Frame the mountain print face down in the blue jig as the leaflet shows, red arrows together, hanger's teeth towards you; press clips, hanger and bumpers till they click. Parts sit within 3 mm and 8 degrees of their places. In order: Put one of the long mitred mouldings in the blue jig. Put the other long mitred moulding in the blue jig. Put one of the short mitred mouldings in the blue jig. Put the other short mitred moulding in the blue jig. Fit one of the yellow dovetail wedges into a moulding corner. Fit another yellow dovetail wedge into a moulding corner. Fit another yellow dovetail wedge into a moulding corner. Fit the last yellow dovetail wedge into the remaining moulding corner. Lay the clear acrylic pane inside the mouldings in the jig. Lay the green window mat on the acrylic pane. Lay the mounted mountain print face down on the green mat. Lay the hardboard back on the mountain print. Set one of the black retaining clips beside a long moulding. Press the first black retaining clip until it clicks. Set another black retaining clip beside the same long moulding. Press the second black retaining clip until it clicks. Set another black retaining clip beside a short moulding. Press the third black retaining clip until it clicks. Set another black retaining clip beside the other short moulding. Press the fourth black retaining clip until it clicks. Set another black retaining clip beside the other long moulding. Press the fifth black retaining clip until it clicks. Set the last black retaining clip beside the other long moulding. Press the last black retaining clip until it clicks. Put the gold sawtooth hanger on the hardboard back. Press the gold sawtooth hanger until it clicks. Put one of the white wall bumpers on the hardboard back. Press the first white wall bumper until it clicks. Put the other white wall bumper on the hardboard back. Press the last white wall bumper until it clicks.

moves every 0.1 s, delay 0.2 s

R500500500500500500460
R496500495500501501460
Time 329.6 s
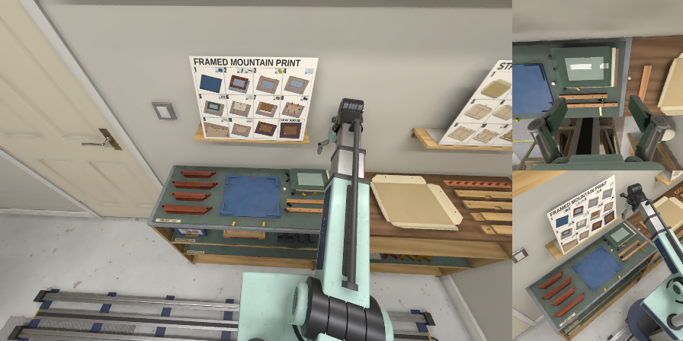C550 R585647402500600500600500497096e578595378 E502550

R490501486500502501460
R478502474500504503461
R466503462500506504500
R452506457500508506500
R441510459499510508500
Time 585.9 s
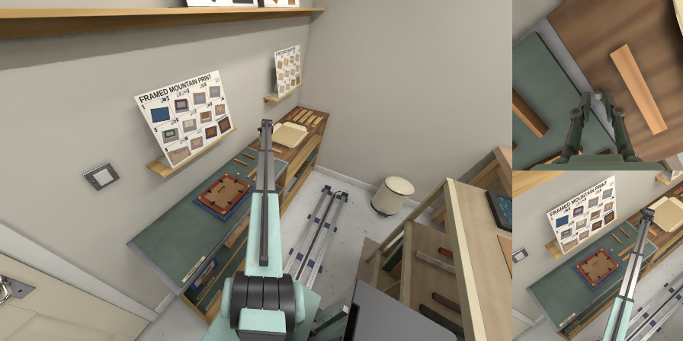C542 R511703538492598516589500546024e515645504 E444542

R500503500
hold
hold
hold
R500500500500500500477
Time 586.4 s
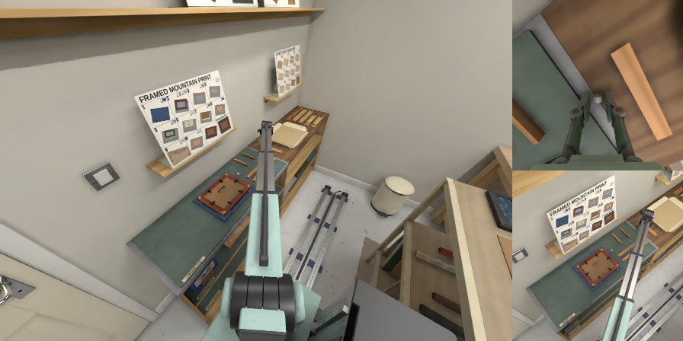C542 R511705538491598516589500546024e515646504 E444542

hold
hold
hold
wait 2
R500495499
R501486498
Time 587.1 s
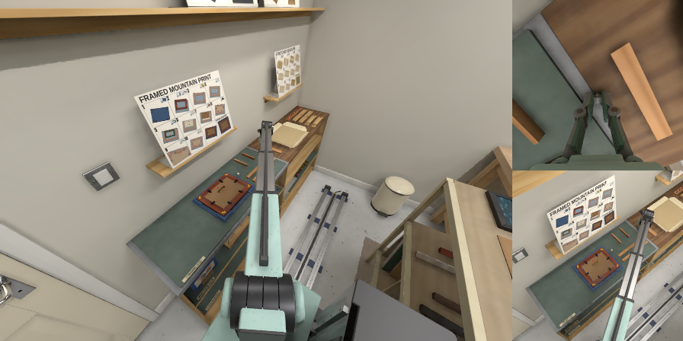C542 R511705538491598516589500546014e515646504 E444542

R502480485500505499500
R505478464499513499500
R502482443499521500500
R495486430498528500500
R484492426498532500500
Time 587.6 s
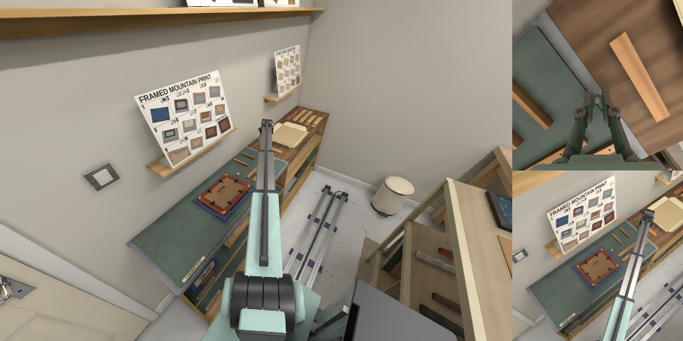C542 R512698529494599516594500535014e514640495 E444542

R473495426499535500500
R466497428499536499500
R461498429500537499500
R456500435500535499500
R449503444501533500500
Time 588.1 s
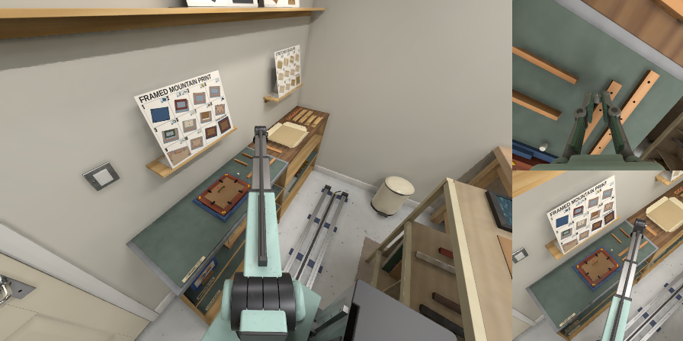C542 R501695497502599516599500486014e501637464 E444542

R448506457501529500500
R450509470501523500500
R462511482501516500500
R476513491500509500500
R489513496
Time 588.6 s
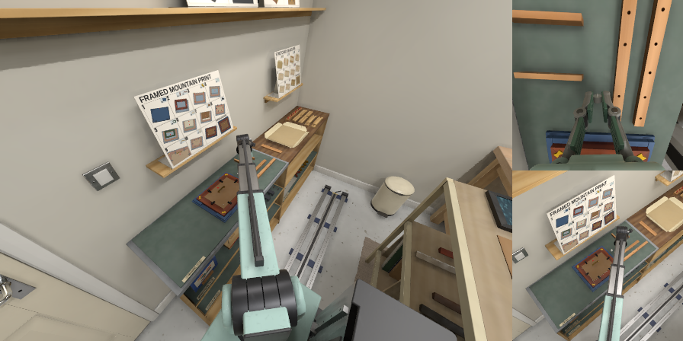C542 R481698479509598515586500448014e480640446 E444542

R496512499500502500500
R499509499
R500506500
hold
hold
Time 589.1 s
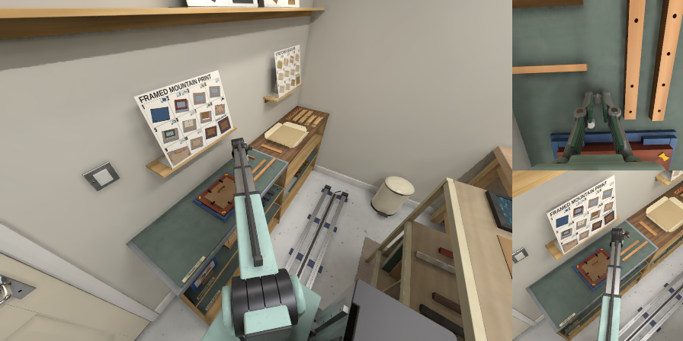C542 R478702478510598515583500445014e477643445 E444542

hold
R500499500500500500513
hold
hold
hold
R500499500
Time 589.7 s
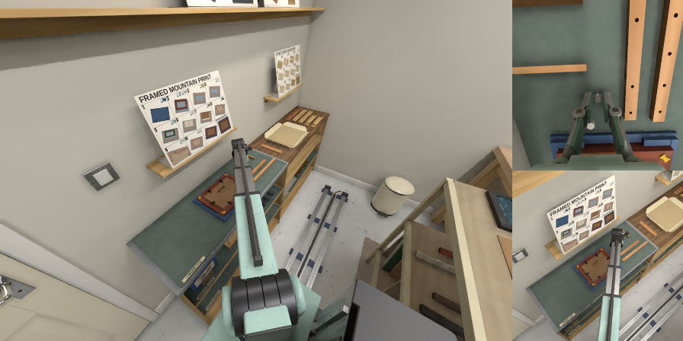C542 R479702478510598515583500445027e477644445 E444542

R500493500
R500486499501500500500
R499483497504500498500
R497486496507500495500
R496494495509500494500
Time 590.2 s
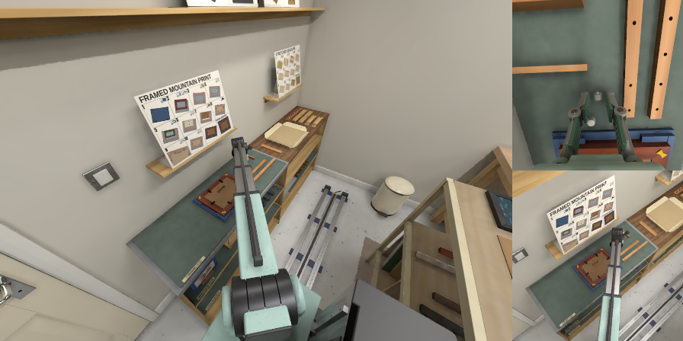C542 R478699478510598516583500445027e476641444 E444542

R496501496510500494500
R498505496508500495500
R499505497505500496500
R499504499
hold
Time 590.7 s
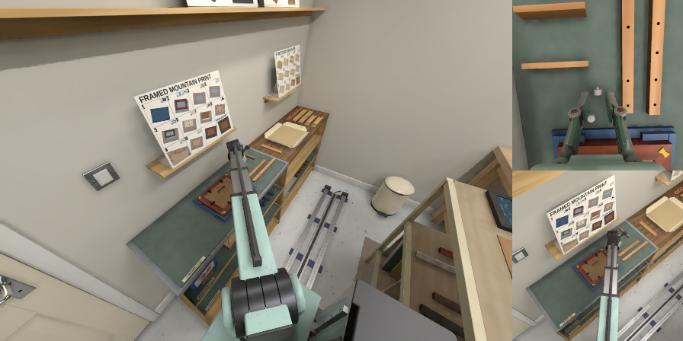C542 R477698476518594528583500445027e472642436 E444542

hold
R500500500
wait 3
R500503500501499500500
R500507500
R500511500500498500500
R500511500
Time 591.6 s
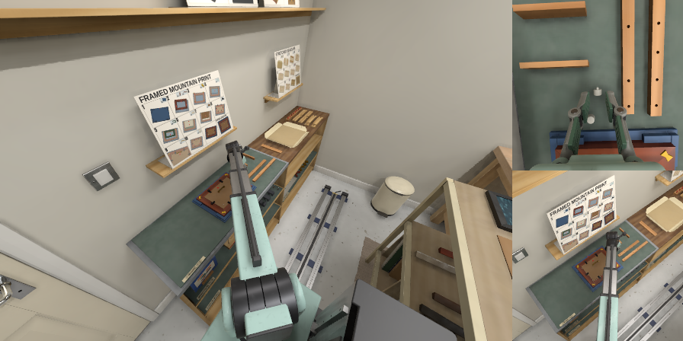C542 R477700476519594529584500446027e472643435 E444542

R500508500
hold
hold
hold
R500501500500500500473
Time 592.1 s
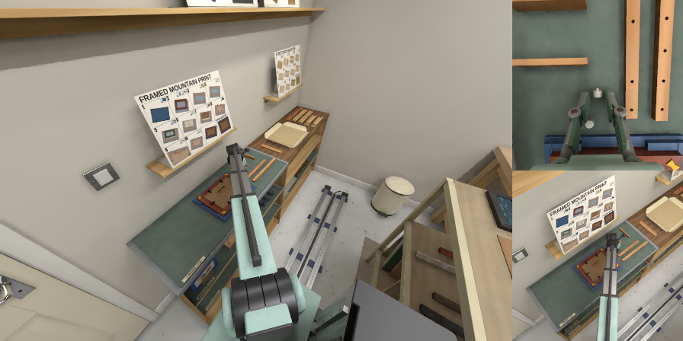C542 R477702476518594529585500447027e472646436 E444542

hold
hold
R500500500
R500499500
R500493499
R499485497500501502500
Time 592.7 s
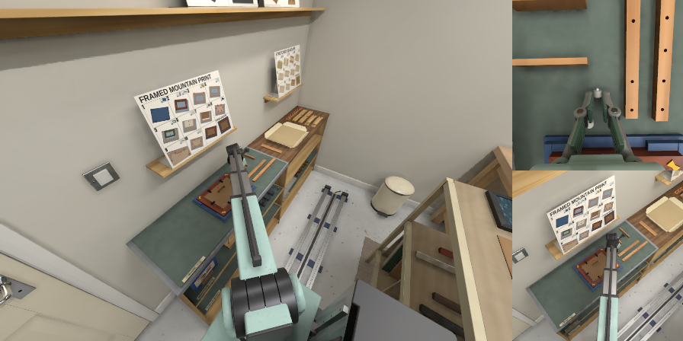C542 R477703476518594529585500447013e472646436 E444542

R496472487500503507500
R493461476500507514500
R488455461499511523500
R485458451497515531500
R482470445494518537500
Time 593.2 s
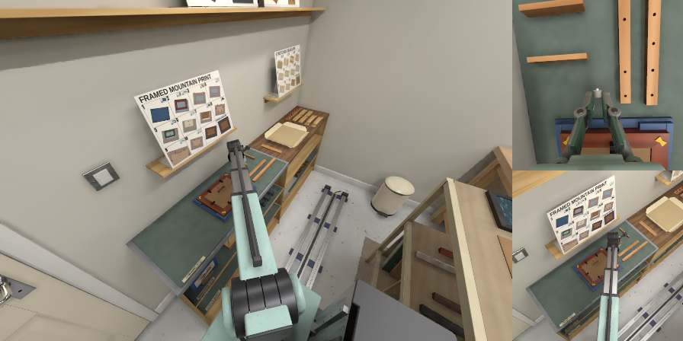C542 R475691469507596528580511441013e475635429 E444542

R481482444492520540500
R481492443489521541500
R481495443487520542500
R481495443483519542500
R481495443481517541500
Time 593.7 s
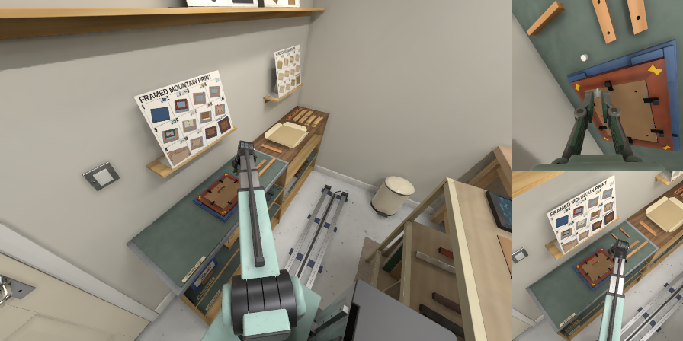C542 R467682446461590521545538419013e492630409 E444542

R481496442478515540500
R482500442476514539500
R483510442475512538500
R483520445476509535500
R486528453480506528500
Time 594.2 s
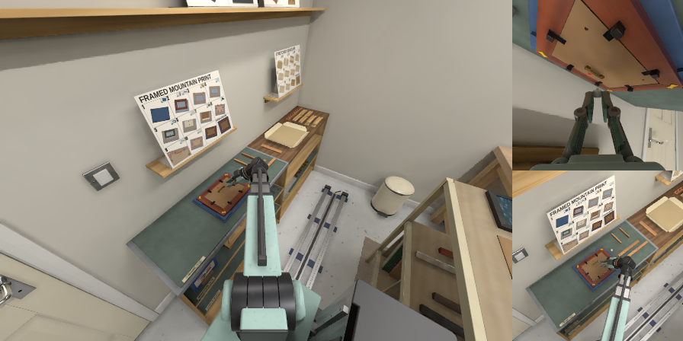C542 R460682421420560511504524403013e505644390 E444542

R489529463484504520500
R493524475489502513500
R496518484493501507500
R498510492497500503500
hold
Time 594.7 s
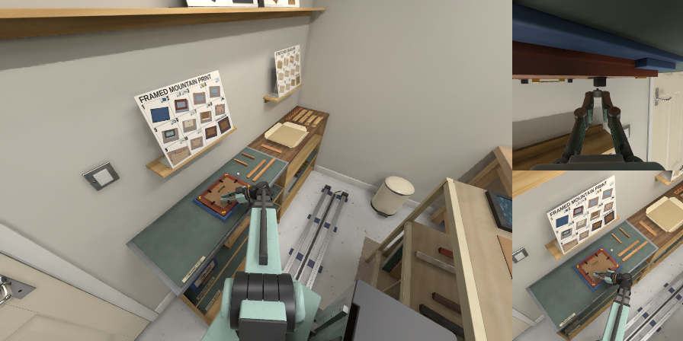C542 R455692406406535506494501400013e507664379 E444542

hold
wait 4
R503503500
R506505500
R506508500
R504508500
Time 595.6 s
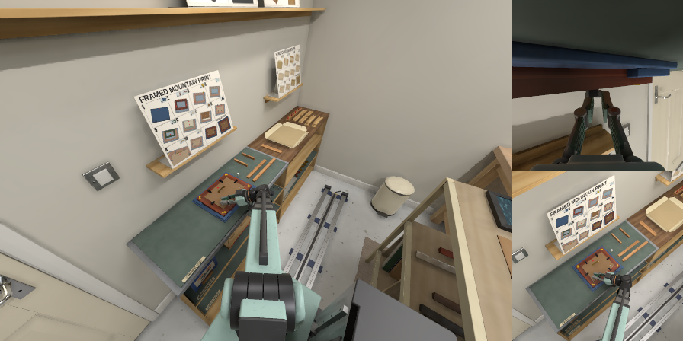C542 R455694405406534505494500400013e508665379 E444542

R501506500
hold
hold
R500500500500500500510
hold
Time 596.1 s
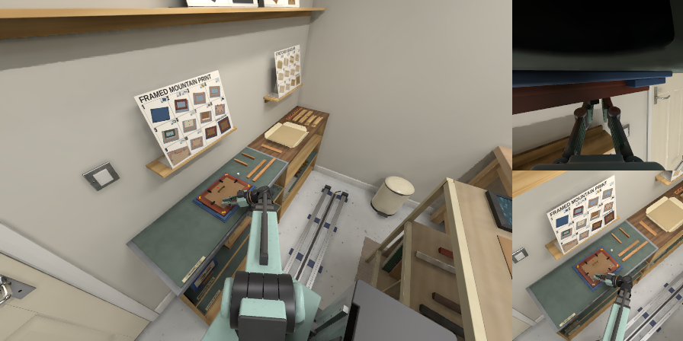C542 R457696405406534505494500400013e509667379 E444542

hold
R500500500
R500499500
R500492500
R500485500500500499500
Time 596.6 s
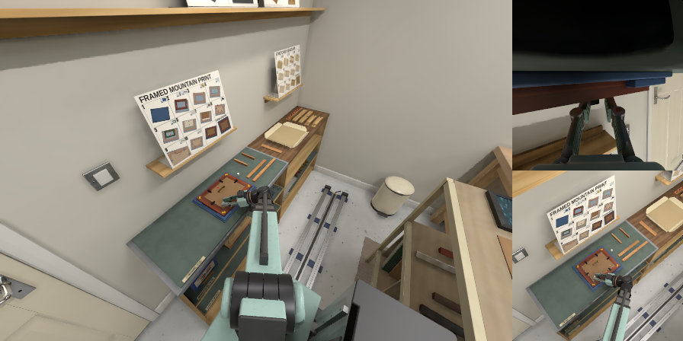C542 R457696405406534505494500400024e509667379 E444542

R498486502499500492500
R497492504499500485500
R495496506499500478500
R496498507499500474500
R496499507498500472500
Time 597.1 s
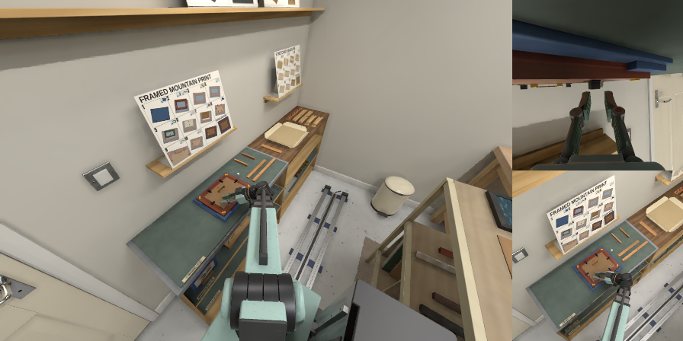C542 R456692406412547505495500400024e505658380 E444542

R496499507498501472500
R496499507498500474500
R496499506499500478500
R497502504500500486500
R499505502
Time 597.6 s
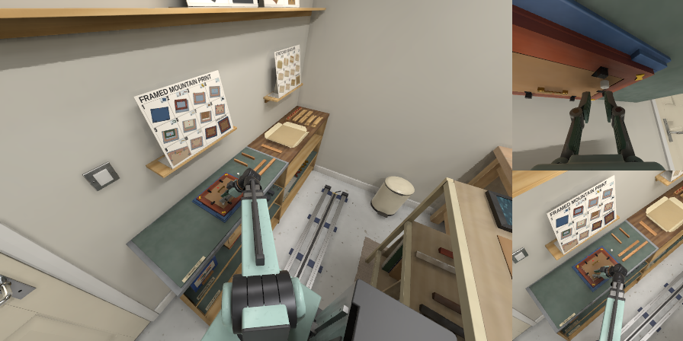C542 R454692409436577503495499400024e493643383 E444542

R499509500500500498500
R499510500
R498510500
R498511500
R498510501
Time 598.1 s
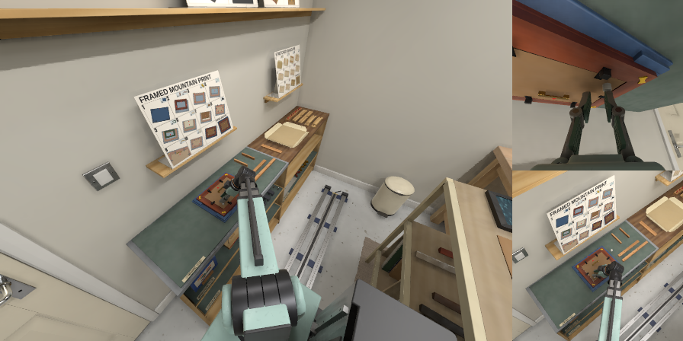C542 R453694410441581503495500400024e490644384 E444542

hold
R500504503
R501500503
R501499503
hold
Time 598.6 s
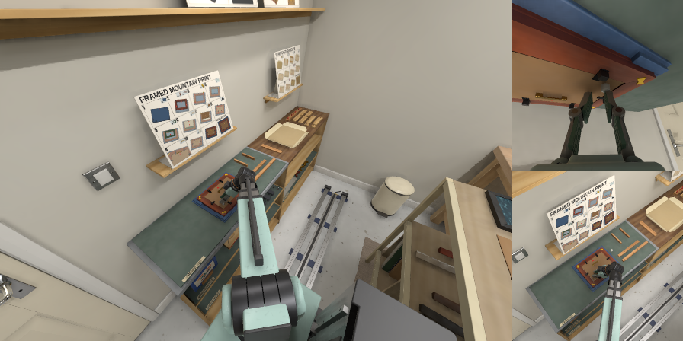C542 R453694409441581502495499400024e490644384 E444542

hold
hold
R500497501500500500504
R501491503500502499500
R504479514498506497500
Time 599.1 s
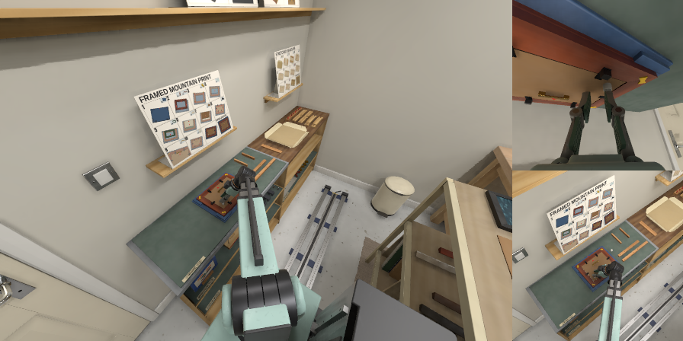C542 R454693410441581503494500400024e490643383 E444542

R507469527495512494500
R511464545492520491500
R514466559490526488500
R517479569489532486500
R519493575490535485500
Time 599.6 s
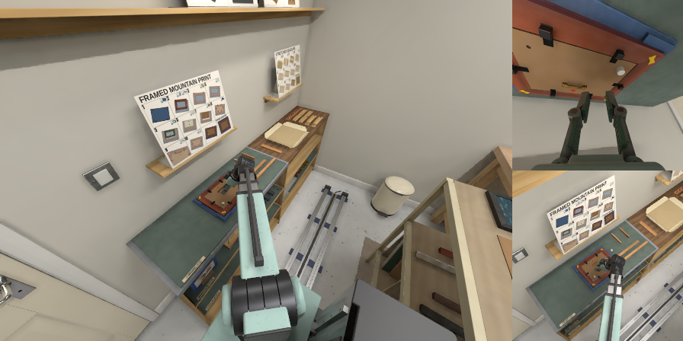C542 R457682422450587507474493404027e488631394 E444542

R519505577491538485500
R519512577493538485500
R517524570495535487500
R515535561497531489500
R512540548499525491500
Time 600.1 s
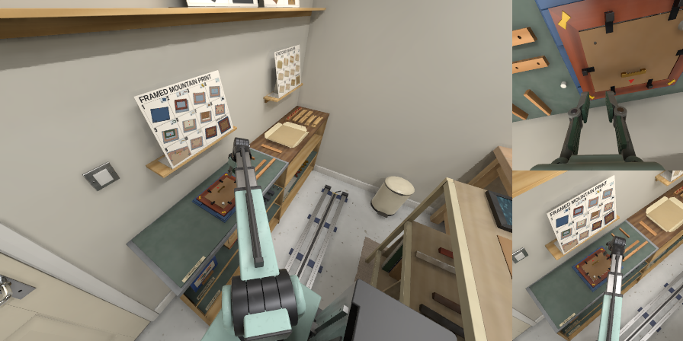C542 R465683454476596515428493431027e482628421 E444542

R510537536500519493500
R507529524500513496500
R505520515501508497500
R502511508
R501504503501502499500
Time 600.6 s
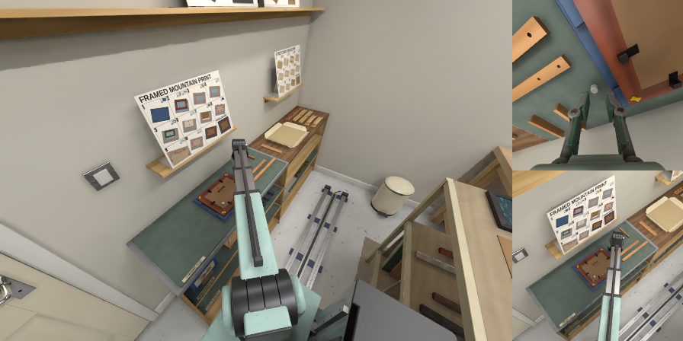C542 R469697469490598518411499454027e478639435 E444542

R500501501500501500500
hold
hold
hold
hold
R500505500
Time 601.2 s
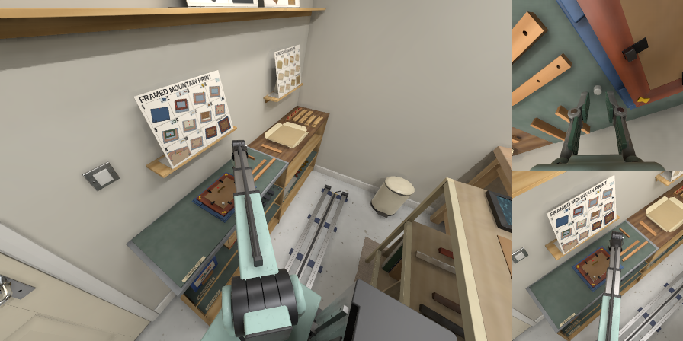C542 R469698470491598519411500455027e478640435 E444542

R500510500
R500512500
R500510499
R500506499
hold
hold
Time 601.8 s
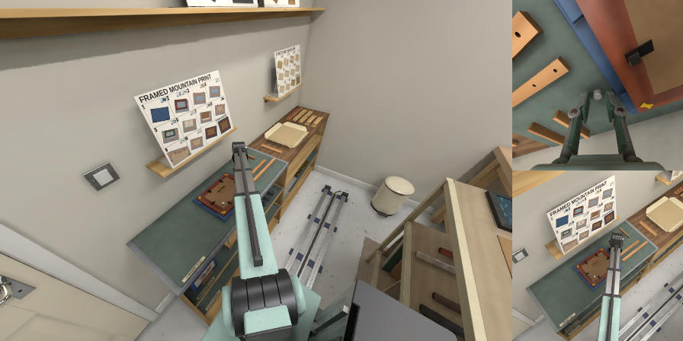C542 R469701470491598518411500455027e478643435 E444542

hold
R500500500500500500473
hold
hold
hold
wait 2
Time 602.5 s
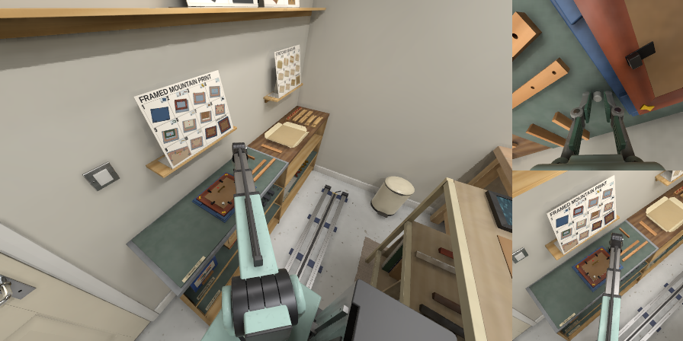C542 R469702470491598519411500455014e478643435 E444542

R500497500
R500491499
R501478493
R503464482
R506454466
R509450452
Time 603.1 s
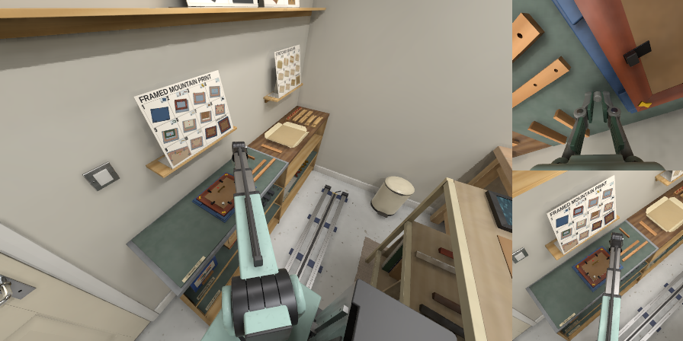C542 R469697469491598519411500455013e478638433 E444542

R511465441
R511489436
R510513441
R508527451
R506528466
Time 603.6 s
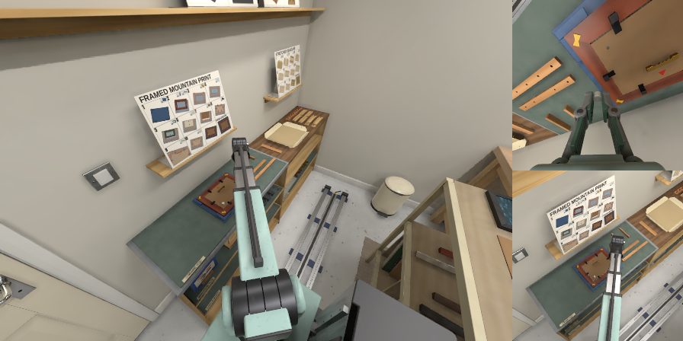C542 R473683447491598519411500455013e483628410 E444542

R504523477
R503514487
hold
R501503498
R500501500
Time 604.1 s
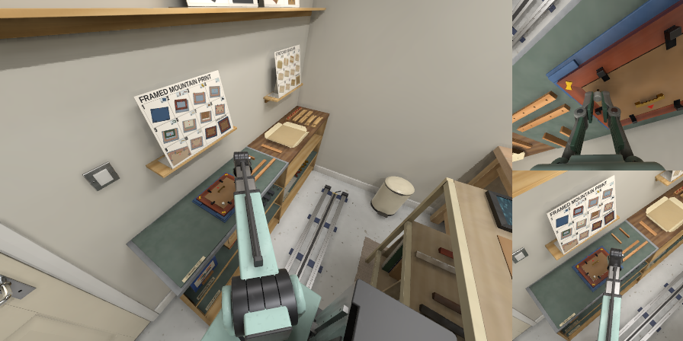C542 R475693435491598519411500455013e485635400 E444542

hold
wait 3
R498503503
R497505506
R497508506
R498508503
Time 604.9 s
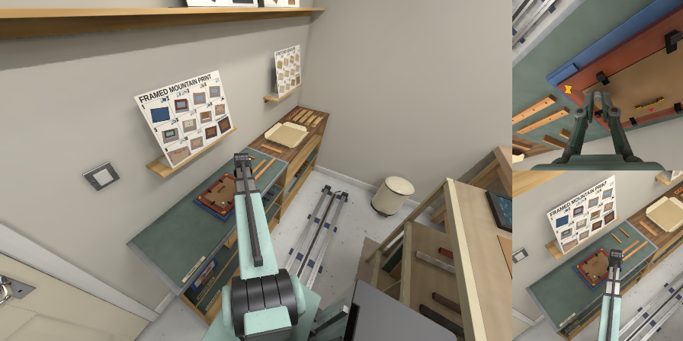C542 R475694435491598519411500455013e484636400 E444542

R499506501
hold
R500501500
hold
hold
R500501500500500500510
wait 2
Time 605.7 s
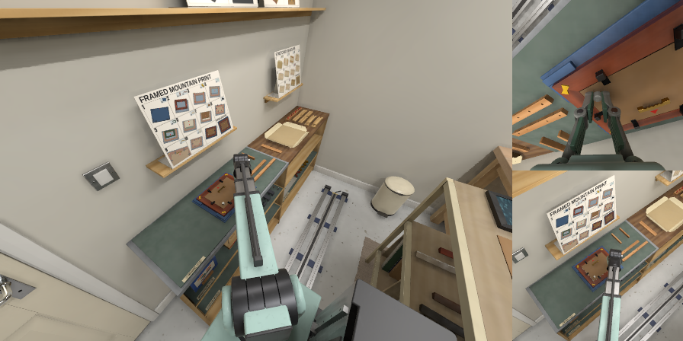C542 R474696436491598519411500455013e484638401 E444542

hold
hold
hold
R500495500
R500488500
R503485504
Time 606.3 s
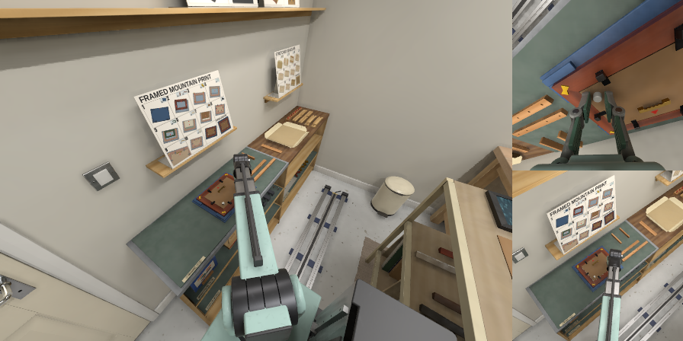C542 R474696436491598519411500455024e484638401 E444542

R508489511
R510496514
R507503511
R503507505
R500510501
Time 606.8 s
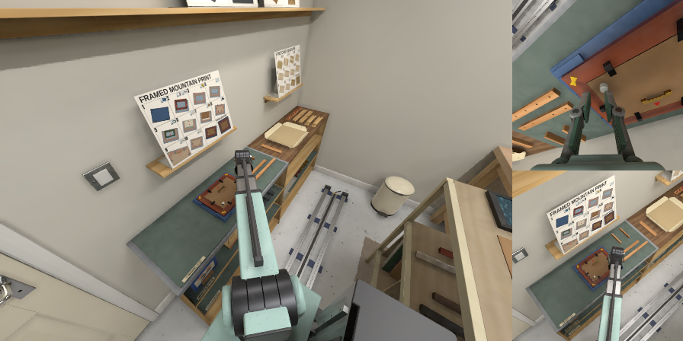C542 R477692440491598519411500455024e486635405 E444542

R500511501
R500512501
R500512501
hold
R501508501
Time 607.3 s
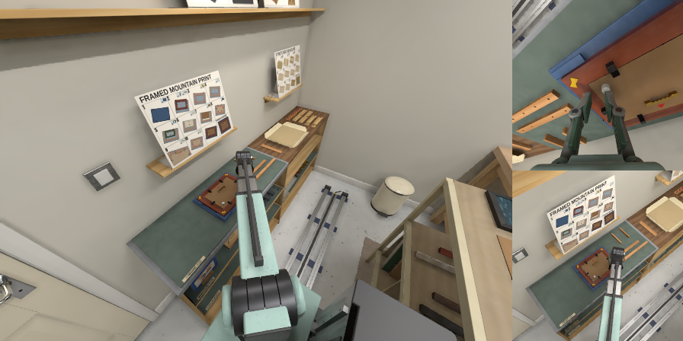C542 R477695441490598518411499455024e486637406 E444542

R502502501
R503499501
hold
hold
R500501500
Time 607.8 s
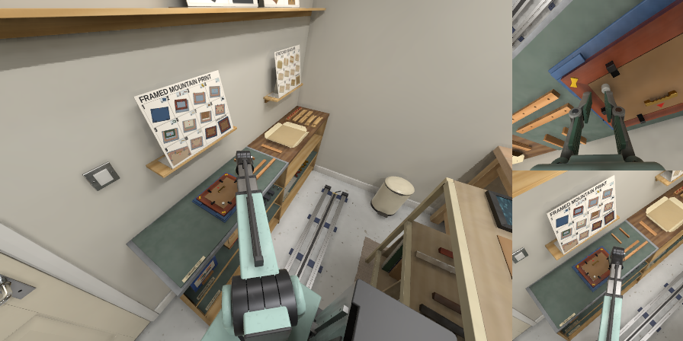C542 R477694440490598518411499455024e486636405 E444542

hold
hold
R500497500500500499540
R502491501499500499540
R509479505497501498540
R516468509493502497531
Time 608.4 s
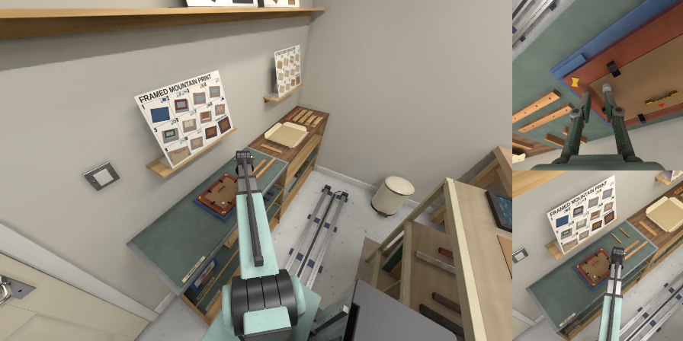C542 R477693440491598518411500455030e486635405 E444542

R523460514491503496500
R526457516489503495500
R526460514490503495500
R521467512491502496500
R515477508493502497500
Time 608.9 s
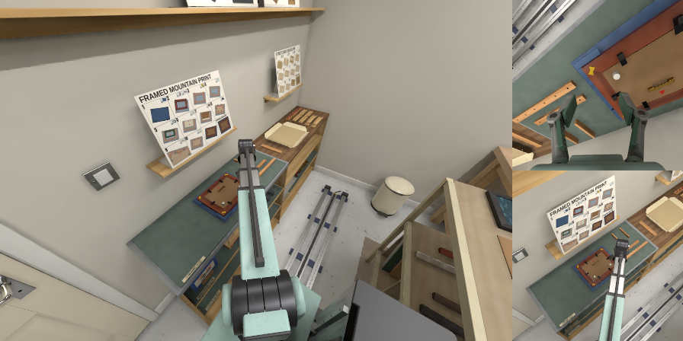C542 R485679445496600508409500458070e490621417 E444542

R510485506
R506492503
R502496501499500499500
hold
hold
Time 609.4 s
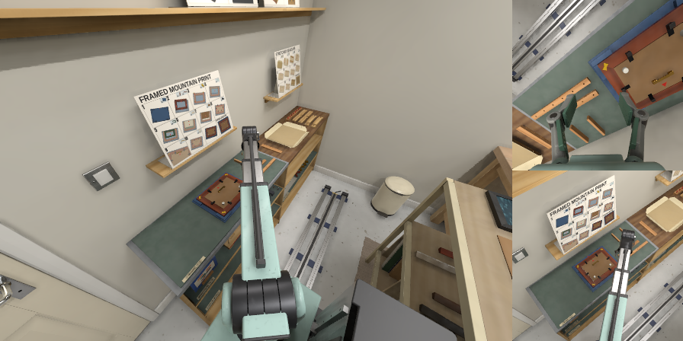C542 R490671448500600500408500460070e493615423 E444542

hold
hold
hold
hold
hold
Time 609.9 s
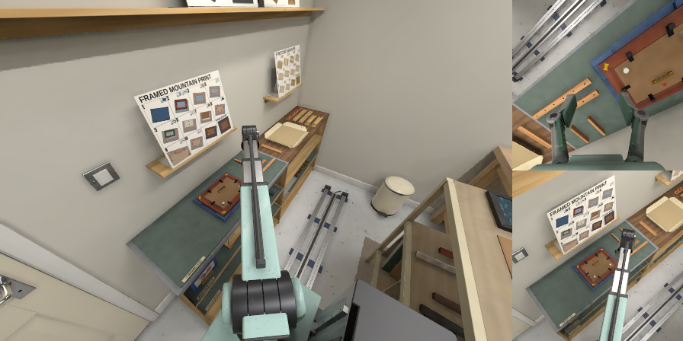C542 R490670448500600500408500460070e492615423 E444542

hold
hold
hold
hold
hold
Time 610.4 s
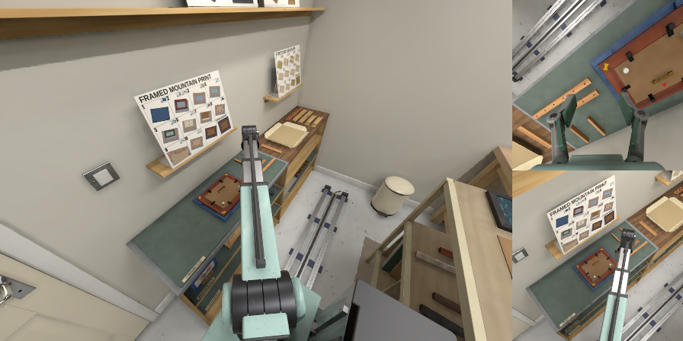C542 R490670448500600500408500460070e492615423 E444542

done
